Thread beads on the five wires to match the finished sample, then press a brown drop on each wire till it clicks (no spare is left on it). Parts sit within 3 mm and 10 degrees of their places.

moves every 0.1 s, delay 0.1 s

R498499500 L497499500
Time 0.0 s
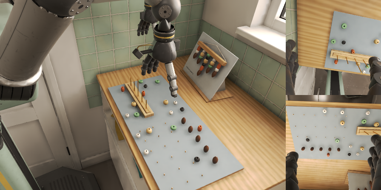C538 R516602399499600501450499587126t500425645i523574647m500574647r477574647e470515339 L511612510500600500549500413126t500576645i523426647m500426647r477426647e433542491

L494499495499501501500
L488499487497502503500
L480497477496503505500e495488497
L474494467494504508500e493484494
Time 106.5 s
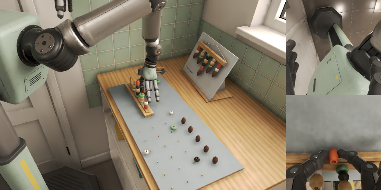C538 R503671473480597486549497413013t500483644i523596635m500514646r477592638e508543432 L430560447490598481523484404126t500576645i523426647m500426647r477426647e355499462

R499479498i500498501r500501499
R498478499r500503498
R498476499i500499500m500495498
R499473500500502500500i500497502
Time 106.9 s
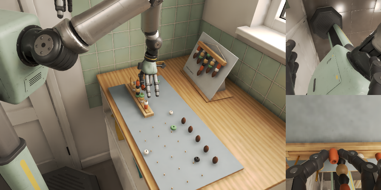C538 R503662473480597486549497413014t500483644i523592637m500515646r477591639e506538428 L430560446490598481523484404126t500576645i523426647m500426647r477426647e355499462

R497471501500508500500
R496470501500515500500
R494470502500519500500
R492471504500520500500i500499501m500494498
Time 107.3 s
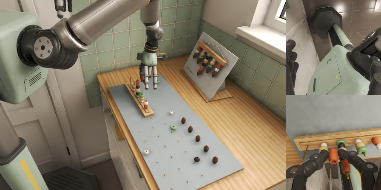C538 R502650474478597489534497406014t500483644i523589639m500515646r477594637e505533421 L430560447490598481523484404126t500576645i523426647m500426647r477426647e355499462

R489475506499519500500t500504499i500498501m500493498
R487480509499519500500t500505498m500492497r500498501
R483486512500519500500t500506498i500497502m500490496r500497502
R481492513500519500500t500507498i500495503m500490496r500497502
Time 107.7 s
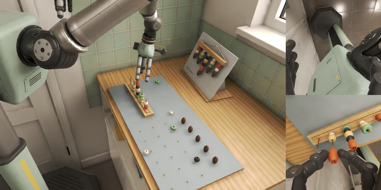C538 R498640477476597495505497400014t500483644i523587641m500515646r477592638e505531414 L430560446490598481523484404126t500576645i523426647m500426647r477426647e355499462

R480497514500519500500m500489496r500495503
R479503514500519500500r500495503
R481509513501519500500t500508497i500498501m500488496r500495503
R483513511501520500500r500495503
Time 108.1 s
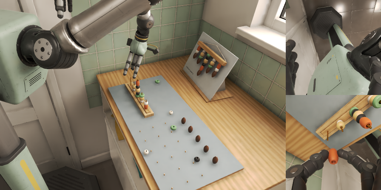C538 R490640484476597502477496403013t500483645i523583643m500514646r477587641e506533414 L430560446490598481523484404126t500576645i523426647m500426647r477426647e355499462

R488515507500519500500
R492515504501519500500t500506498i500498501m500493497
R495513502501519500500t500504499m500496499r500498501e509516495
R497510500501518500500t500495503i500521485m500507504r500519486
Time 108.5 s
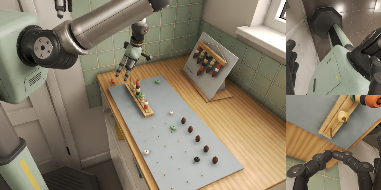C538 R486647487478597509450497414000t500490642i523581644m500505643r477583643e509538415 L430560447490598481523484404126t500576645i523426647m500426647r477426647e355499462

R498505499500511500500t500498501i500520486m500502502r500518487
R499501499500504500500t500497502i500513491m500507503r500512491
R499499500i500507494r500507494
Rm500504501
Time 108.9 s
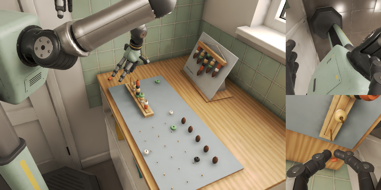C538 R485649487479597512438497422004t500487644i523599632m500509646r477599632e511542413 L430560446490598481523484404126t500576645i523426647m500426647r477426647e355499462

hold
R499499499500501500500t500498500m500502500
R497499500499507499500t500495500m500505500
R496500501498514497500t500491500m500509500
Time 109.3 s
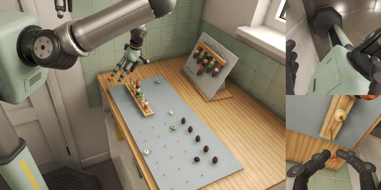C538 R485649487479597512438497422008t500486645i523602629m500512646r477602629e511542413 L430560447490598481523484404126t500576645i523426647m500426647r477426647e355499462

R495501501497518497500t500489500m500511500
R495501501497518497500t500488500m500512500
R495501502497518497500t500488500m500512500
R494501503497518497500t500491500
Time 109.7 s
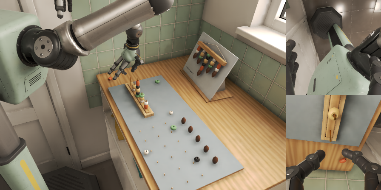C538 R484650488486598512421496439029t500476645i523602629m500523646r477602629e510540416 L430560447490598481523484404126t500576645i523426647m500426647r477426647e355499462

R493502503496518498500
R493502504496518498500
R492503505496518498500
R491503505496518498500
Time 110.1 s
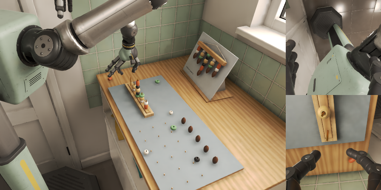C538 R482651490493599509407497463046t500468645i523602629m500531646r477602629e508539423 L430560446490598481523484404126t500576645i523426647m500426647r477426647e355499462

R491504505496518499500
R490504506496518499500
R490504507496518500500
R490504507496518500500
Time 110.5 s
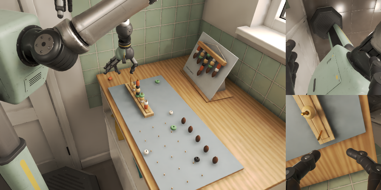C538 R478653493497600503400497493046t500467645i523602629m500531646r477602629e505538432 L430560447490598481523484404126t500576645i523426647m500426647r477426647e355499462

R490505507496518500500
R489505507496518500500
R490505506496518501500
R490504506496517501500
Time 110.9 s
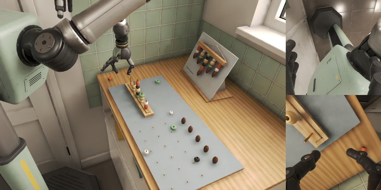C538 R475656496497600499402497518046t500467645i523602629m500531646r477602629e501539441 L430560447490598481523484404126t500576645i523426647m500426647r477426647e355499462

R490504507496518501500
R489504507496518502500
R490505507497518502500
R490505507497518502500
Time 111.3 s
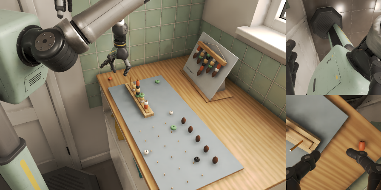C538 R471658499493599493412497547046t500467645i523602629m500531646r477602629e499542447 L430560447490598481523484404126t500576645i523426647m500426647r477426647e355499462

R490505506497518503500
R490504506497518503500
R490504506497518503500e502513506
R491505506497517503500e503515505
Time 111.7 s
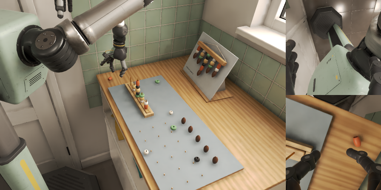C538 R467661502487599491428497569046t500467645i523602629m500531646r477602629e499546450 L430560447490598481523484404126t500576645i523426647m500426647r477426647e355499462

R491505507498517503500
R490505506498518504500
R490505506498518504500
R490505506498518504500
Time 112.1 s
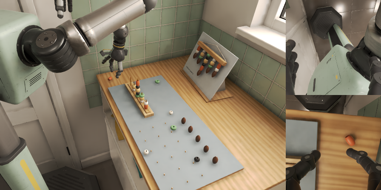C538 R463663505479597491449497586046t500467645i523602629m500531646r477602629e501551452 L430560447490598481523484404126t500576645i523426647m500426647r477426647e355499461

R490504506498518504500e502506501
R491504506499518504500e501501500
R491504505499518504500e501501499
R491504504499518504500e503503497
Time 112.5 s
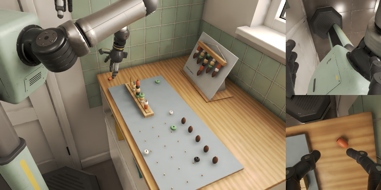C538 R460665508472596494471497596046t500467645i523602629m500531646r477603629e502554452 L430560447490598481523484404126t500576645i523426647m500426647r477426647e355499462

R493504504500518505500i500499501e504503495
R493503505501518505500i500501500e505503494
R493502505501518504500i500503498e505504494
R494502505500519504500i500506495e506504493
